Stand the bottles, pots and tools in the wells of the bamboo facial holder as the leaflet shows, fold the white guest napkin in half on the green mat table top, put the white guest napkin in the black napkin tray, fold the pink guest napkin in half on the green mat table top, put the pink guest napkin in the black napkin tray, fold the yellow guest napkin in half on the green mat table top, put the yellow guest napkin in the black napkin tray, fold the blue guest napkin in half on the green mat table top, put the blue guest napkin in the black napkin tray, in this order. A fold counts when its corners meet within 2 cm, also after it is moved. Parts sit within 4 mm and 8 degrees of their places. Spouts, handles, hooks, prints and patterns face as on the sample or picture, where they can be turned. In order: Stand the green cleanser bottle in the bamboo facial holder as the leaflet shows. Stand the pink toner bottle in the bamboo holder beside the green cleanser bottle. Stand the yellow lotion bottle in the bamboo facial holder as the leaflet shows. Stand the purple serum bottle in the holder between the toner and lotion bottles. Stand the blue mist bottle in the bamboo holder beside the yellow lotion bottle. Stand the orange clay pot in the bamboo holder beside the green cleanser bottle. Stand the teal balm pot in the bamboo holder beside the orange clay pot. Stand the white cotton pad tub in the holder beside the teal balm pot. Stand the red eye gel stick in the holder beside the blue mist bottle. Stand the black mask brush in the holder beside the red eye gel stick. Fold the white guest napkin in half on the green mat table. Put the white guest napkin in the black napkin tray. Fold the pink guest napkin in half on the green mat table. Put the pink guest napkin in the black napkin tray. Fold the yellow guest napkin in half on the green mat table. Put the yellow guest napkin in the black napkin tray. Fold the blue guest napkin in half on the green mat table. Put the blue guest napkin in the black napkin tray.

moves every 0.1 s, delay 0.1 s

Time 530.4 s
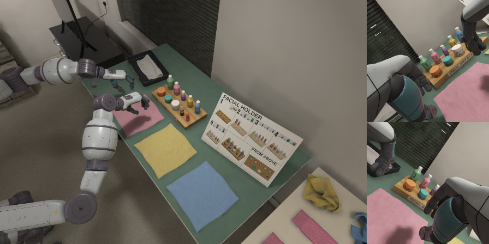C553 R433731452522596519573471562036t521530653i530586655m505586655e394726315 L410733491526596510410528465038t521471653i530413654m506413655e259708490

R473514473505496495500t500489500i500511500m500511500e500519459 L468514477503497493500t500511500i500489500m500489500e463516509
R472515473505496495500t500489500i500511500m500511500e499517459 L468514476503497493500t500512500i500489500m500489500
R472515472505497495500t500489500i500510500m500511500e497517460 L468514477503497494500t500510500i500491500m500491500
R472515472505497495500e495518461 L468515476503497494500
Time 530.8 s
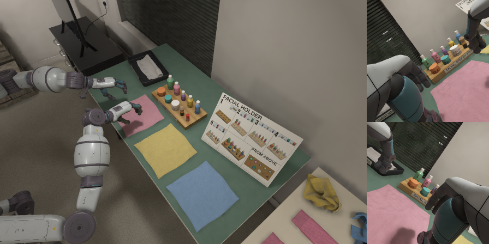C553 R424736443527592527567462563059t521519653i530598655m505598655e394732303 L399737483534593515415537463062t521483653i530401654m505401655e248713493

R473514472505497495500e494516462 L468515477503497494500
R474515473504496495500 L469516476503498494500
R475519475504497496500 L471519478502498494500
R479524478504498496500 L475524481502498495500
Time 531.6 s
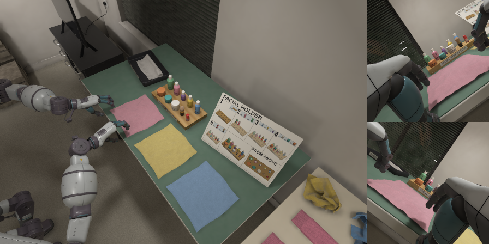C553 R408753427537584539558446561070t521513653i530603655m505604655e387746276 L380754470548585524424553462070t521487653i530397654m505397655e228730492

R501510500501500499500e497505498 L500511500
hold
R500500500
hold
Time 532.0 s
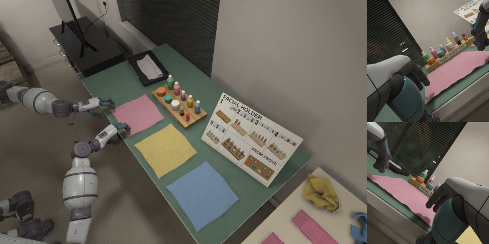C553 R408756427538583540557445561070t521513653i530603655m505604655e385749275 L380758470548584524425554462070t521487653i530397654m505397655e227732491

R500501500 L501502501
R501506500 L501507501
R501512501 L501512500
R501516501 L500515500
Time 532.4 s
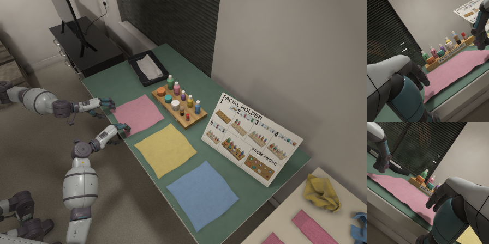C553 R409759427538583540557445561070t521513653i530603655m505604655e385750275 L380760470548584524425554462070t521487653i530397654m505397655e227734491

R500515501 L501515501
R500513500 L500513502
R500510500 L500511501
R500506500
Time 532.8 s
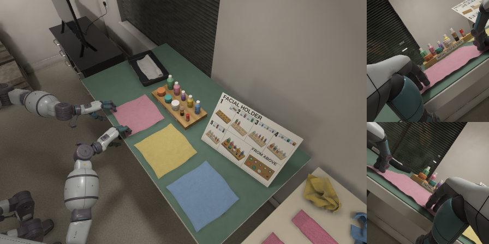C553 R409764428538583540557445561070t521513653i530603655m505604655e383752275 L381765470548584524425554462070t521487653i530397654m505397655e226736490

hold
L501502500500500500500
Rm501499500
Rm501498500
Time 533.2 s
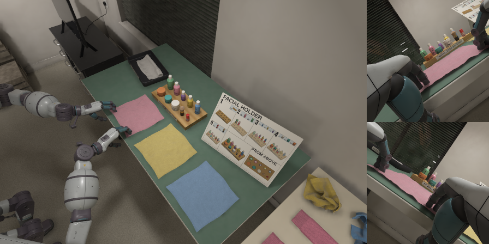C553 R409764428538583540557444560071t521513653i530604655m505604655e383753274 L381766470548584525425554462070t521487653i530397654m505396654e226737490

Ri500499500 Lm501500500
R501503501i500499499 L501503500
R501504501 L501504500
R500505501 L500505500m501501500
R500506501i501500500m500498500 L501505500
L501506500
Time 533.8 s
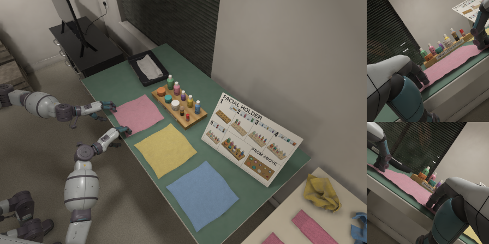C553 R409764428539583541557444560071t521513653i530603654m506604654e382753274 L380766470549584525425555462072t521488653i530396654m506395654e226738489

Rm500497500
Ri500499500
Rm500496500 Lm500503501
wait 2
R499506500 L499506499i500501501m501504500
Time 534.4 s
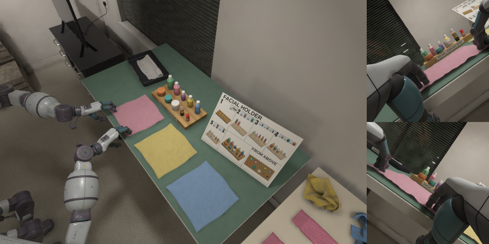C553 R409764428539583541557444560071t521513653i530604654m506605654e382753274 L380766470549583525426555463072t521488653i530396654m506395655e226738489

R496506497i500499501m501495500 L496506496i500502501
R494507495 L493506494
R492506495 L491506492m501507500
R491505494i499495500m501490499 L490505491i500506500m500509499
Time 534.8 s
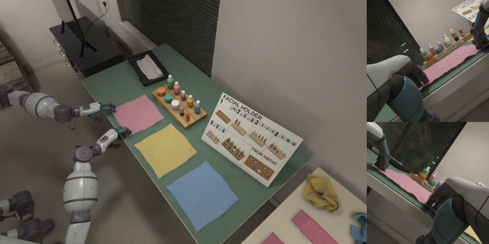C553 R407765426539583541557443560075t521513653i530607655m506609655e382754273 L378766469549583525426555463075t521488653i530393655m506392655e224739489

R491505494i499493500m501489499 L489505491i500507500m500510499
R492505494m500488498 L490505492i501508499m500511498
R492506494i500493500m500487498 L490506492i501508499m500512498
R491506494i500492500m500487498 L490506492i500509499m500512498
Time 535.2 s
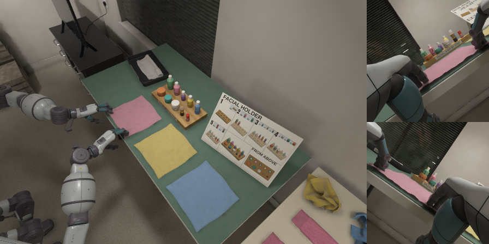C553 R404765424539582541557443560074t521513653i529606655m506607655e381754271 L375766466550583525426556463074t521488653i530394655m506393655e222739489

R491506494m500487498 L489506491m500512499
R491506494i500492500m500486498 L489506491i500508500m500513498
R491506494i501491499m500485498 L489506492i500508500m500513498
R493506495 L491506493i500508500m500513498
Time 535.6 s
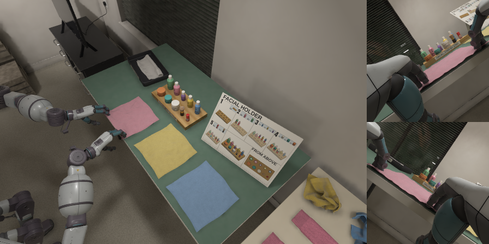C553 R401765422539582541556443560072t521513653i529605655m505606655e380755269 L370766463550583525426556463072t521488653i530396654m506394654e218740489

R495506497i501491499m501485498 Lm501513498
Li500508500m501513498
R499507499i500495500
hold
R500505500499500501500i499496500m501486497 L500504499499500501500m500513498
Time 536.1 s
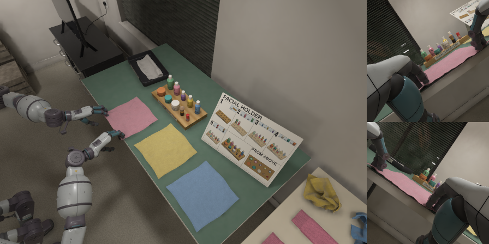C553 R400765421539582541556443560070t521513653i531601654m506604655e380755268 L369766462550583525426556463071t521488653i530396654m506396654e218740489

R501499501500500501500i499497500 L501499499500500499500
R503498502503500498500 L503498501502500495500
R505500504508500494500i500501501 L505500504504500490500
R507505505512500490500i500504500m500498500e485518493 L507504506506500487500i500496500m501502500e493518491
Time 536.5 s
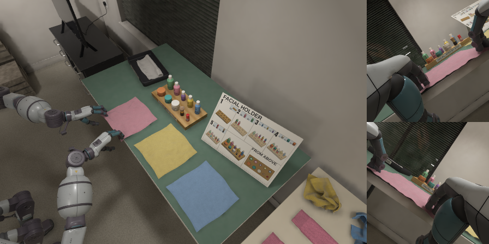C553 R401764422543578545554438557062t521513653i530598654m507591652e378758267 L371765462556578528430562465062t521488653i530404654m506408653e216743487

R508508507513500488500i500505500m500503501 L508508507508500485500i500494500m500494501e493523488
R508511506511500489500m499508503 L508511506508500486500i500494500m500490502e494524487
R507515505508500492500m499512504 L505514504506500489500m500491501
R506517504505500496500m499516504 L503513502503500493500m500494501
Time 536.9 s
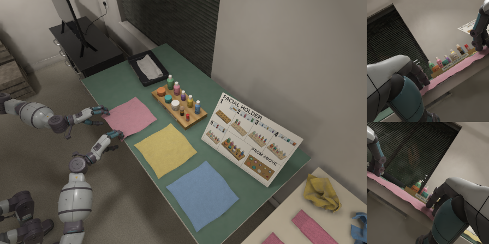C553 R403765424554563556543422546061t521513653i530603654m506585648e371766265 L374768465569564534443577471069t521488653i530398654m506399654e214751483

R506518503m499519505 L501512501
R507516504m499520506 L502508501
Rm499520507
Rm499521508 L503506502500500501500
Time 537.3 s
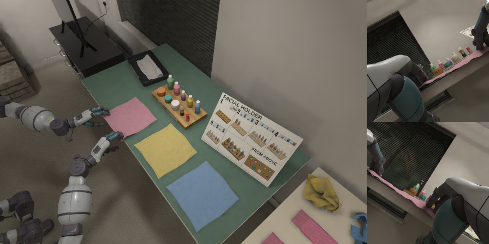C553 R402767423556559558541420543065t521513653i530603654m506593648e368769264 L373769464571561535446579472072t521488653i530395654m506396654e213754481

Rm499522508
Rm499523508 Li500502500
Rm499525508 L503506502i500503500
R511509507m499526508 L503507502m499502500
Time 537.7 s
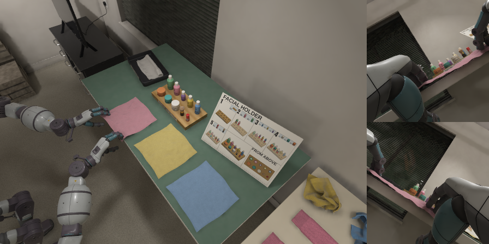C553 R402767423556559558541419543066t521513653i530603654m506594649e367770264 L373769464571561535446579473072t521488653i530395654m506395654e213754481

hold
Rm500527507 L503508502i500504501
Rm500528507 Lm500503501
Rm500529507
Rm500530506 Li500505500m500504500
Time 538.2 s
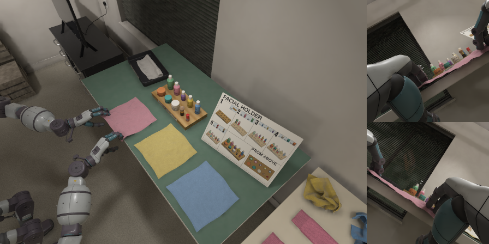C553 R402767423556559558541419543066t521513653i530603654m506594650e367770264 L373769464571560536446580473072t521488653i530395655m506395655e213755481

R512510508498498503500m499531506
Rm499532506
Li500505500
Rm499533505 Lm500504500
Rm500492499 Li500505500
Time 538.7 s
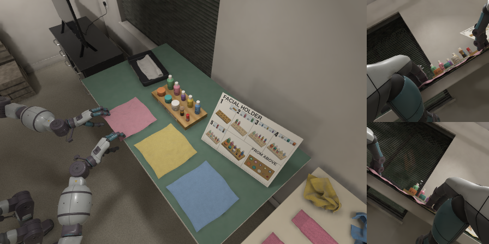C553 R404768424555560558541420543081t521513653i530605654m505623656e368769265 L374769464571560536446580473071t521488653i530396655m505396654e213755481

Ri500497501m501481499
Rm501481499
R501504501i500496501m500490499 L501508502
R501505501i500495500m500495499 L499508500
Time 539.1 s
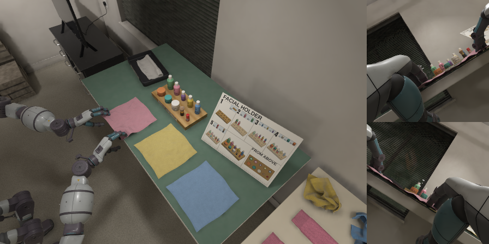C553 R404768424554560558541420544074t521513653i530606655m506607655e369769265 L373769464572560536446580473071t521488653i530396655m506396654e212755481

R500506500 L498507499i500506499
Rm500495500 L497507498m501505499
R499506499i501494500m500494500 L496506497i501508499
Ri501493500m500493499 L495506495m501507499
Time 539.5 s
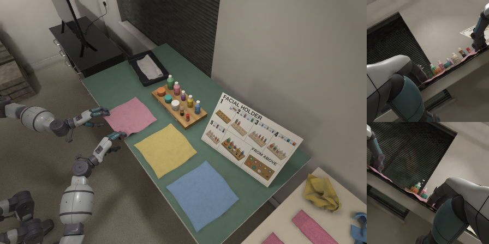C553 R404768424554560559541420544074t521513653i530606655m506607655e368769264 L373770464571561536446580473074t521488653i530394654m506394655e212755481

Ri500492500m500492499 L495505496i500510500m500508499
R498505500i500491500m500491499 Li500510500m500508499
Li500511500m500509499
Ri500490500m500490499 L499506499
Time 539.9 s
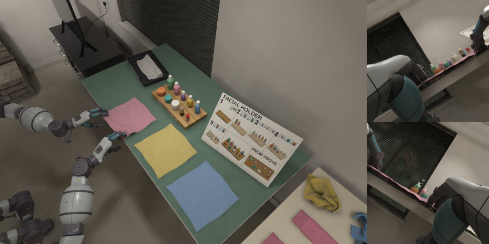C553 R404768424554560558541420544073t521513653i530606655m506606655e368769265 L371770463571561535446579472073t521488653i530394654m506395655e211755481

R499506499i500490500 Li500511500m500509499
R498506499i500489500m500489499 Li500512500
R496505497m500489498 Lm500510499
R495505496i500489499 L499506499i500513500m500510498
R494506496i500489499m500489498
R494506496i500489499 L499506498i500513499
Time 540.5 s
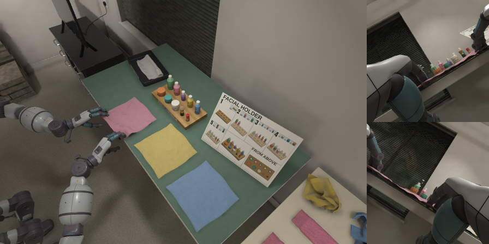C553 R403768423554560558541420544072t521513653i530605655m506605654e368769264 L371769463571561535446579473072t521488653i530395655m506396655e211755481

R493505496i500489499 Li499514499m499510498
R494505496i500488499m500489498 L498506498
hold
L498506499i500514499m500509499
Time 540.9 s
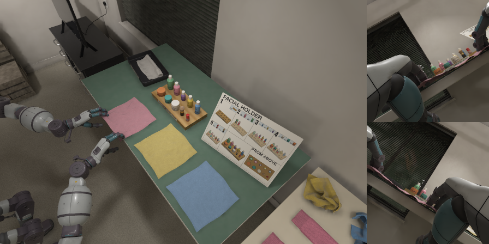C553 R402768422554560558541420544070t521513653i530603654m505604654e367769263 L371769463571561535446579473071t521488653i529396655m505397654e211755481

Rm501490499
Ri499491500 Lm501508499
R498502500t500503500i500497500m501498500 L499502499t500497500i501503500m501502500
R498495500t500506499i500499500m501500500 L499495499t500494500i501500500m501500500
R500492501t500509500i500500501m500501500 L500491500t500491500
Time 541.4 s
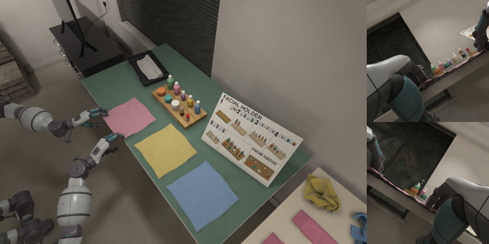C553 R401768422554560558541420544069t521513653i530601654m506603654e367769262 L371769463571561535446579472070t521487653i530396655m506398654e211754481

R502492501500500500500t500511500i500501500 L502492501500500500500t500489500i500499500m500499500
R504495503501500499500t500511500i500501500 L503496503501500498500t500489500
R505497504502500498500t500509500 L505498504502500497500t500490500
R506497505503500497500t500502499i500495500m500497500 L506497505502500497500t500501499i500503500m500502500
